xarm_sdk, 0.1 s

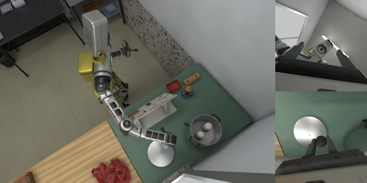R 446 -571 156, -6 5 -100, 77 63 -1, 33. L 219 148 366, 10 -47 88, -10 87 47, 110. Base. Camera 354 -738 1525, -6 40 -92, 99 -8 -10
right.set_servo_cartesian([446.3, -571.3, 156.1, -179.3, -4.3, 129.3])
right.set_gripper_position(259)
left.set_servo_cartesian([218.5, 148.4, 366.0, 28.4, 2.2, 8.0])
left.set_gripper_position(850)
base.move(0.0, 0.0, 0.0)

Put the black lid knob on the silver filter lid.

right.set_servo_cartesian([420.0, -607.9, 109.4, -179.5, -1.6, 129.3])
right.set_gripper_position(185)
left.set_servo_cartesian([218.5, 148.3, 366.0, 28.3, 2.2, 8.0])
